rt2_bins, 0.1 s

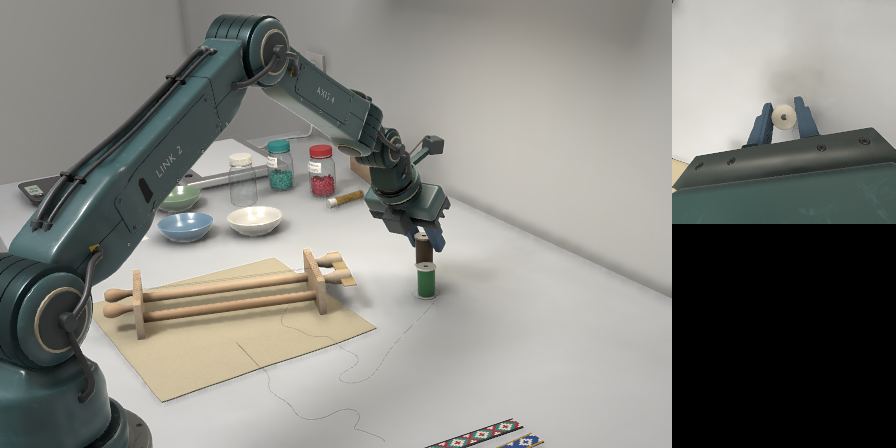R 606 -381 868, 47 -32 -82, -56 -83 0, 29. Camera -715 -297 1392, 94 4 -35, 2 -100 -5

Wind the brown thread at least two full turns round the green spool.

0 125 141 124 128 128 128 201
